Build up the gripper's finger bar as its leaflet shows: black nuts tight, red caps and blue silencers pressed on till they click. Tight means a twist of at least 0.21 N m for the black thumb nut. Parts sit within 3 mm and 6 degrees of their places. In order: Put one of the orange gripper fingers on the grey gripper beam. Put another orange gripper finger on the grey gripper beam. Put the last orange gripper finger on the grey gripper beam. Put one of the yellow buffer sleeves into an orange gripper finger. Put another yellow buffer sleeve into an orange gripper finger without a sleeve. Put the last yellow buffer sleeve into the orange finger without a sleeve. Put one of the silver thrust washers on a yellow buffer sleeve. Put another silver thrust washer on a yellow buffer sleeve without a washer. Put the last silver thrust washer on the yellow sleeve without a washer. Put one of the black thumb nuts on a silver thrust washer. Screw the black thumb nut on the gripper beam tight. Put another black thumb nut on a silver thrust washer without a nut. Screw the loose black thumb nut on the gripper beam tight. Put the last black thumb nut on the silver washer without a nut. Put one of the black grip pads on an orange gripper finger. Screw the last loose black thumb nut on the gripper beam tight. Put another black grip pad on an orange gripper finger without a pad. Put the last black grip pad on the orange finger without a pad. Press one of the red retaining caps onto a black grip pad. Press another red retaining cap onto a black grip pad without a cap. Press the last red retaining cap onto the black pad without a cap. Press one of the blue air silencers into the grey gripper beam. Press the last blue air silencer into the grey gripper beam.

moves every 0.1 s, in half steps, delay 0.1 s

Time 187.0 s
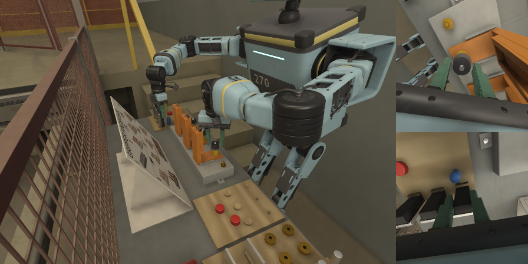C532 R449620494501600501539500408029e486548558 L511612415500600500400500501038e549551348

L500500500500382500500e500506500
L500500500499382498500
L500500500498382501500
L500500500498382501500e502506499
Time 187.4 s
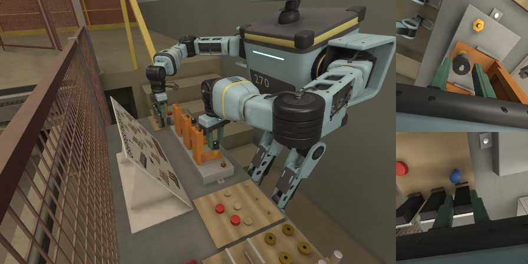C532 R449620494501600501539500408029e486548558 L511612415500600500436500423038e549553348

L500500500500382500500
L500500500500382500500
L502500499498380501500e500508500
L500500500498380501500
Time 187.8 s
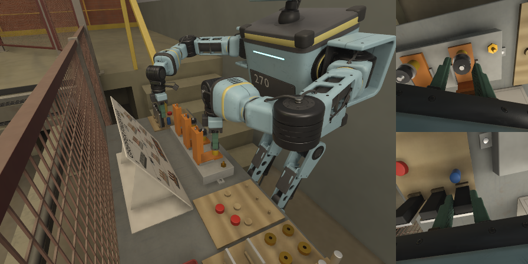C532 R449620494501600501539500408029e486548558 L511612415500600500520500402038e549555348

L500500500500382500500
L500500500500382500500e502508499
L500500500498382501500
L500500500498382501500
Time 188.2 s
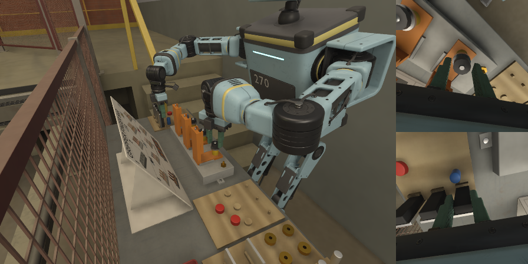C532 R449620494501600501539500408029e486548558 L511612415500600500588500453038e549557348

L500500500500390500462e503510501
L500500500500432500500
L500500500500476500500
L500500500500496500500
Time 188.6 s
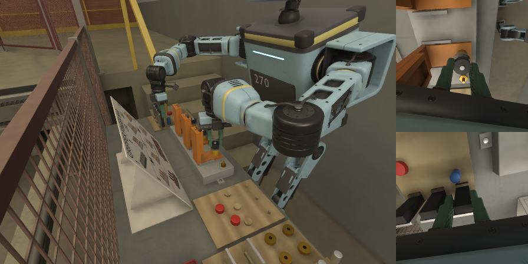C532 R449620494501600501539500408029e486548558 L511612415500600500599500515027e550558348

hold
hold
L500500500500550500500
L500500500500598500500
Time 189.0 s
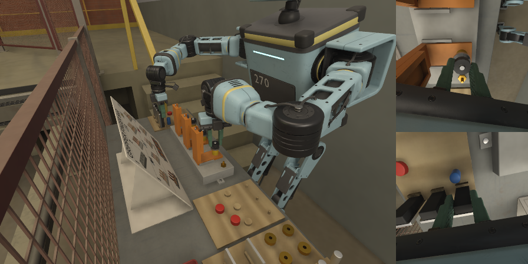C532 R449620494501600501539500408029e486548558 L511612415500600500600500502027e549558348

L500500500502618499500e497486499
L500500500502618499500
L500500500502618499500
L500500500502618499500e498488501
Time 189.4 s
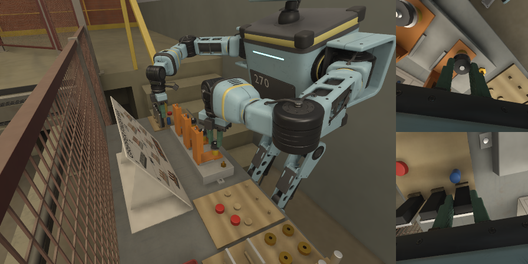C532 R449620494501600501539500408029e486548558 L511612415500600500565500424027e549556348

L500500500502618499500
L502500499502618499500
L502500499502620499500
L502500499502620499500e499488498
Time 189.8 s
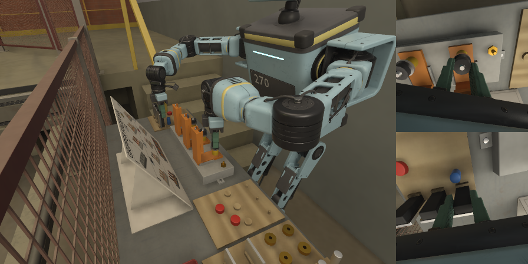C532 R449620494501600501539500408029e486548558 L511612415500600500482500402027e549554348

L502500499502618499500
L501500497502618499500
L501500497502618499500e501490497
L501500497502618499500
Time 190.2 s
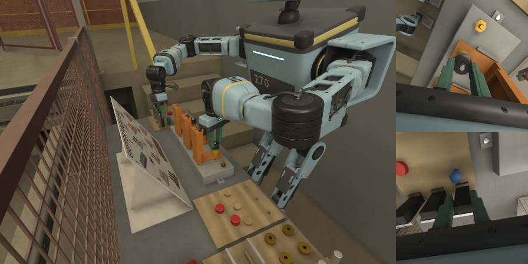C532 R449620494501600501539500408029e486548558 L511613416500600499412499452027e548551348

L501500497501618497500
L499500498501616497500
L499500498501618497500e500490500
L499500498501618497500
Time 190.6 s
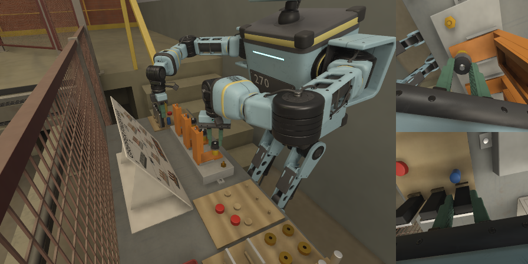C532 R449620494501600501539500408029e486548558 L511613416499600500407500538027e548550348

L499500498501618497500
L499500498501618497500
L499500498501618497500e498490501
L499500498502618499500
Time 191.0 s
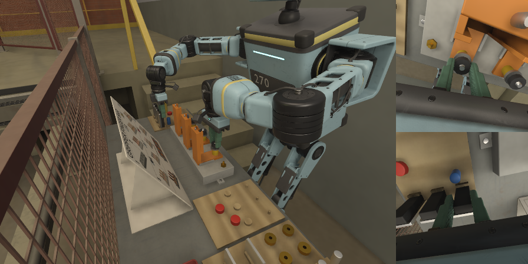C532 R449620494501600501539500408029e486548558 L511613415500600500471500596027e548549348

L499500498502618499500
L497500499500618500500e498492501
L497500499502618499500
L498500501502610499515
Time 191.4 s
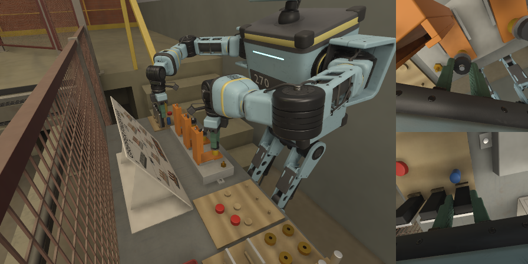C532 R449620494501600501539500408029e486548558 L511613415500600499556500583027e548548348

L498500501502568499511
L500500500502526499500
hold
L500500500500492500500
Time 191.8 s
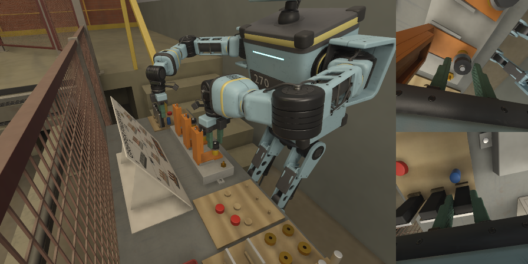C532 R449620494501600501539500408029e486548558 L511613415500600500579500562038e548548348

L500500500500450500500e500496500
L500500500500406500500
L500500500498386501500
L500500500498382501500
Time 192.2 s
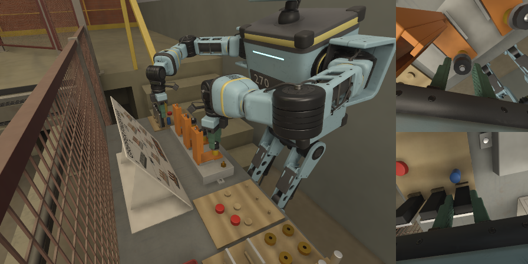C532 R449620494501600501539500408029e486548558 L511613415500600500532500595038e548548348

L500500500498382501500e500502500
L500500500500382500500
L500500500498380501500
L500500500498382501500e500504500
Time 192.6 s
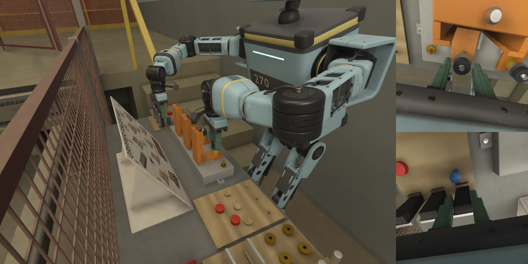C532 R449620494501600501539500408029e486548558 L511613415500600500446500584038e548549348

L500500500498382501500
L500500500500382500500
L500502500500380500500e502506499
L500500500498382501500
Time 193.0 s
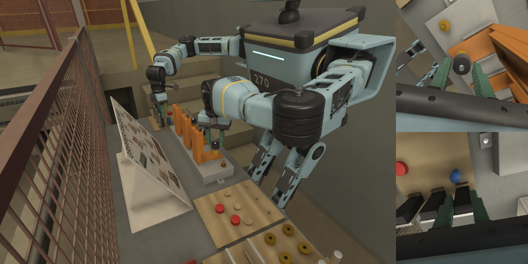C532 R449620494501600501539500408029e486548558 L511613415500600500401500511038e549551348

L500500500498382501500
L502500499500382500500e500508500
L502500499500382500500
L500500500500382500500
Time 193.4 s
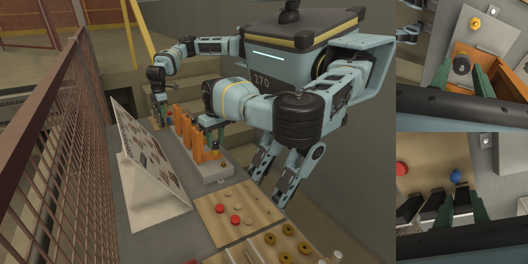C532 R449620494501600501539500408029e486548558 L511613415500600500429500430038e549552348

L500500500500382500500e501506502
L500500500497382499500
L500500500497382499500
L500502500500382500500e502510499
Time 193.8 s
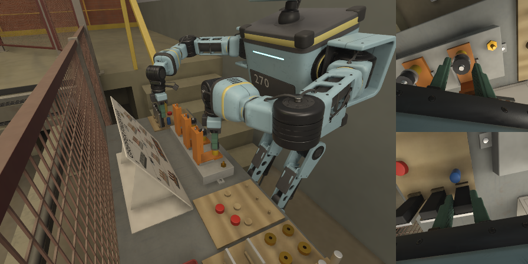C532 R449620494501600501539500408029e486548558 L511613415501600499509499400038e549554348

L500500500501380502500
L500498500498380501500
L500500500497382499500e501508502
L500500500498382501500
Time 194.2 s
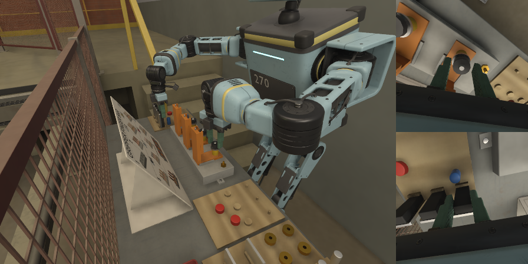C532 R449620494501600501539500408029e486548558 L511613415501600500583499445038e549556348

L500500500498382501500
L500502500500390500462e502510499
L500500500500432500500
hold
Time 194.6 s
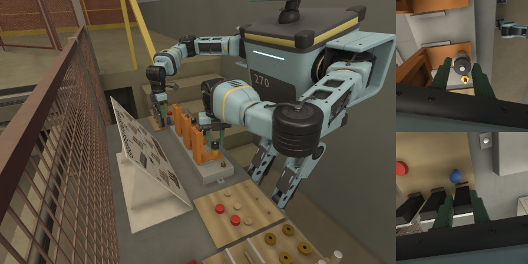C532 R449620494501600501539500408029e486548558 L511613415501600500599499515028e549558348

L500500500500496500500
hold
hold
L500500500500550500500
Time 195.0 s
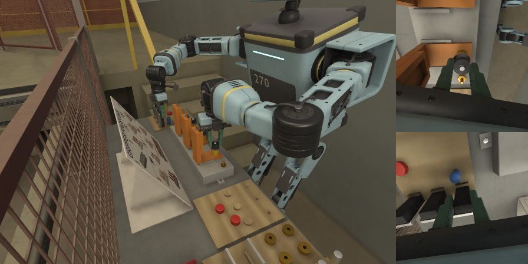C532 R449620494501600501539500408029e486548558 L511613415501600500599499517028e550558348

L500500500501600502500
L500500500503618501500e497486499
L500500500502618499500
L500500500500618500500
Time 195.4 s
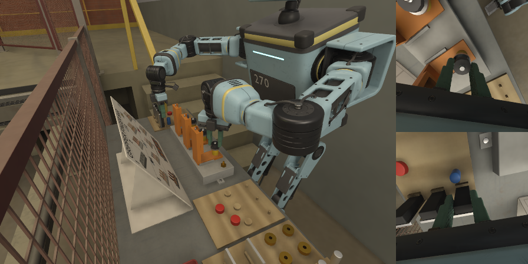C532 R449620494501600501539500408029e486548558 L511613415500600500581500441027e549556348

L500500500500620500500
L500500500502618499500e500486500
L502500499502618499500
L502500499502618499500
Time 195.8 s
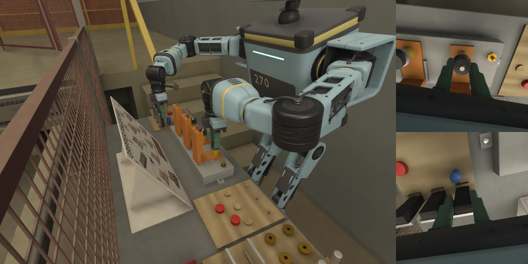C532 R449620494501600501539500408029e486548558 L511613415500600500504500400027e549554348

L502500499502618499500
L502500499502618499500e499488498
L501500497502618499500
L501500497502618499500
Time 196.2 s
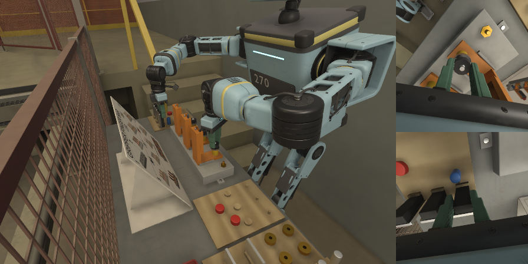C532 R449620494501600501539500408029e486548558 L511613416500600500425500434027e548552348

L501500497502618499500
L499500498502618499500e499490498
L499500498502618499500
L499500498501620497500
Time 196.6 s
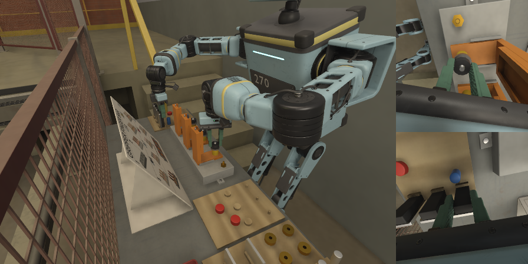C532 R449620494501600501539500408029e486548558 L511613415500600500401500516027e548551348

L499500498501620497500
L499500498502618499500e498488501
L499500498500618500500
L499500498500618500500
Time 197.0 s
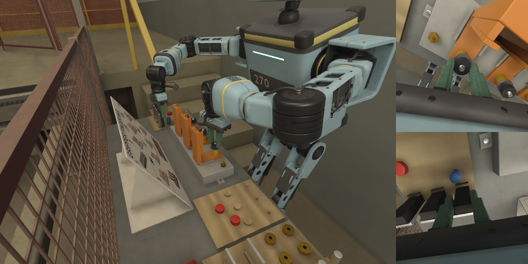C532 R449620494501600501539500408029e486548558 L511613415500600500450500587027e548549348

L499500498500618500500
L499500498500620500500e499490503
L499500498502620499500
L500500500502618499500
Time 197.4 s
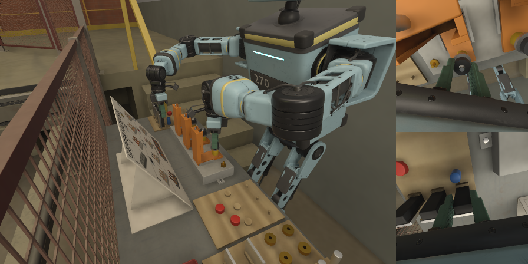C532 R449620494501600501539500408029e486548558 L511613415500600500536500593027e548548348

L500500500502610499515
L500500500502570499511
L500498500502526499500
hold
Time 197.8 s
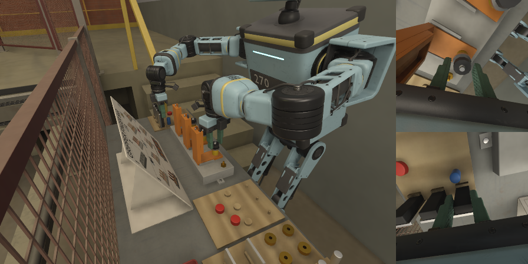C532 R449620494501600501539500408029e486548558 L511613415500600500579500562038e548548348

L500500500500492500500
L500500500500450500500e500496500
L500500500500406500500
L500500500498388501500
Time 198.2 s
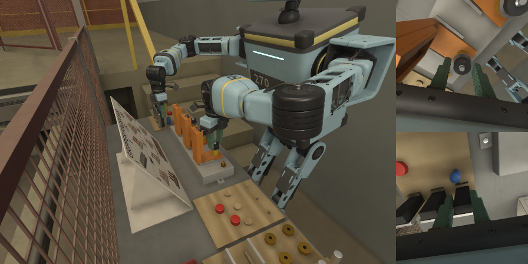C532 R449620494501600501539500408029e486548558 L511613415500600500552500586038e548548348

L500502500498384501500e500504500
L500500500498382501500
L500500500500382500500
L500500500500384500500e502504499
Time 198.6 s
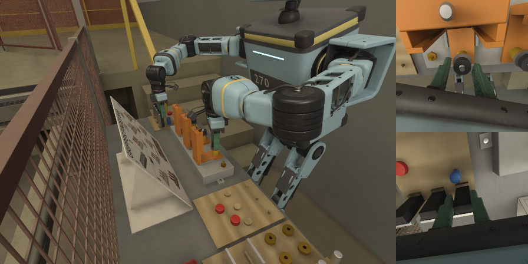C532 R449620494501600501539500408029e486548558 L511613415500600500467500595038e548549348

L500500500498384501500
L500500500498382501500
L502502499499382498500
L500500500500382500500e500504500
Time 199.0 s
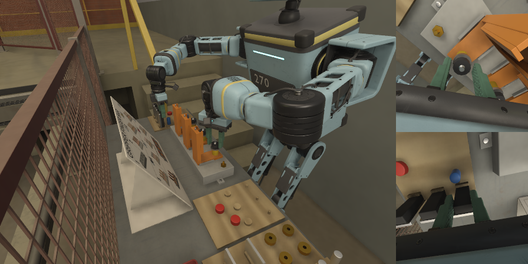C532 R449620494501600501539500408029e486548558 L511613415500600500406500535038e549551348

L500500500498384501500
L500500500497384499500
L500500500500382500500e500506500
L500500500498382501500
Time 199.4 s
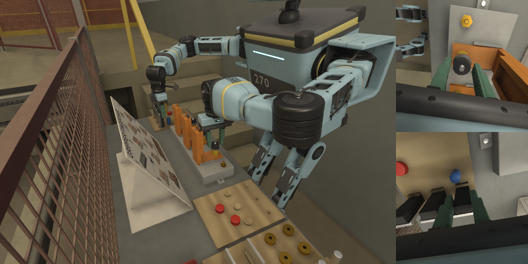C532 R449620494501600501539500408029e486548558 L511613415500600500413500450038e549552348

L500500500498384501500
L500500500500384500500
L500500500500384500500e502504499
L500500500498382501500
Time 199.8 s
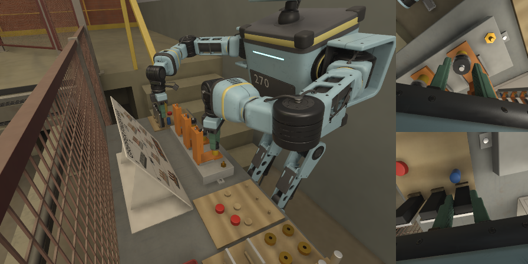C532 R449620494501600501539500408029e486548558 L511613415500600500483500402038e549554348

L500500500498382501500
L502502499500384500500
L500500500500382500500e502506499
L500500500500382500500
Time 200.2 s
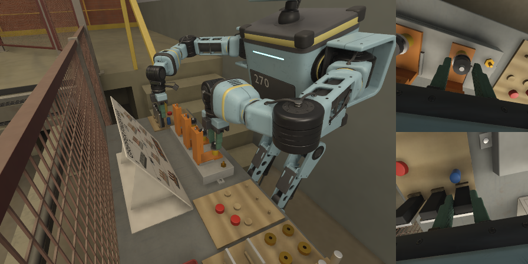C532 R449620494501600501539500408029e486548558 L511613415500600500565500424038e549556348

L500498500498384501500
L500500500498384501500
L500500500498390501500e500508500
L500502500500430500500
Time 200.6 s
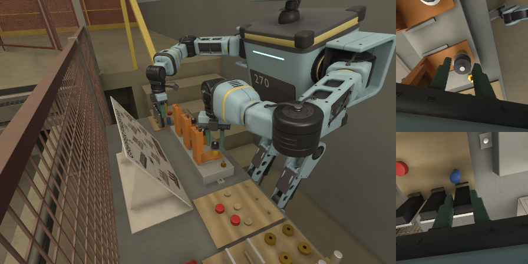C532 R449620494501600501539500408029e486548558 L511613415500600500600500499038e549558348

L500500500
hold
hold
L500500500500526500500
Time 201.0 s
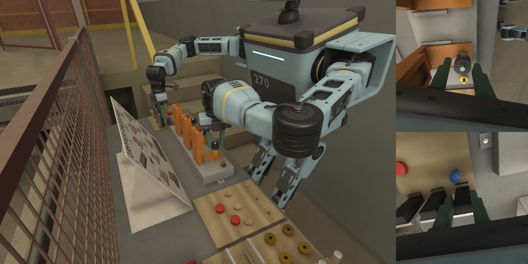C532 R449620494501600501539500408029e486548558 L511613415500600500599500510038e549558348

L500500500500548500500
L500500500500536500500
L501500502500512500462
hold
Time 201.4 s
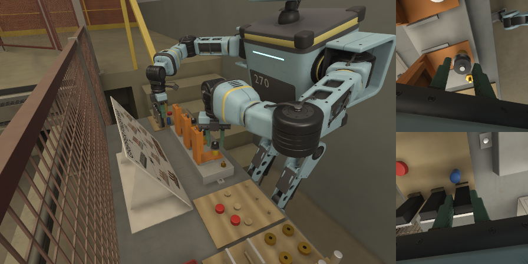C532 R449620494501600501539500408029e486548558 L511613415500600500599500487031e549558348

L500500500
hold
L500500500500508500500
L500500500502550499500
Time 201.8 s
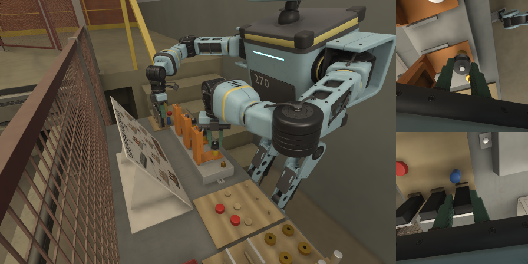C532 R449620494501600501539500408029e486548558 L511613415500600500599500485028e549558348

L500500500502594499500e499486498
L500500500502614499500
L500500500502618499500
L500500500502618499500
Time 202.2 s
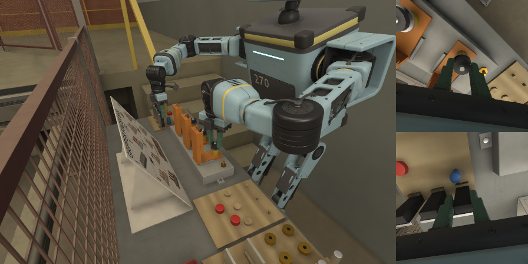C532 R449620494501600501539500408029e486548558 L511613415500600500560500420028e549556348

L500500500502620499500e499486498
L500500500502618499500
L502500499502620499500
L502500499504620499500
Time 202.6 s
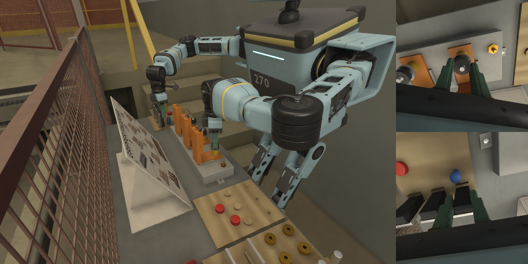C532 R449620494501600501539500408029e486548558 L511613415500600499474499403028e548554348

L502500499504618499500e501488497
L501500497502618499500
L499500498501618497500
L499500498501618497500
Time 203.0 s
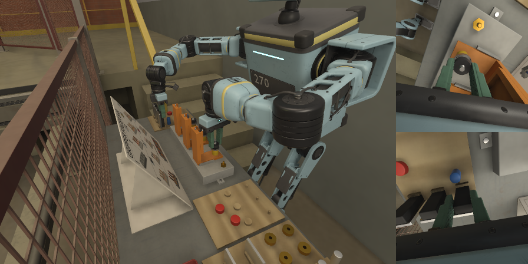C532 R449620494501600501539500408029e486548558 L511613416500600500409500459028e549552348

L499500498501620497500e498490501
L499500498499620498500
L499500498500618500500
L499500498500618500500e498490501
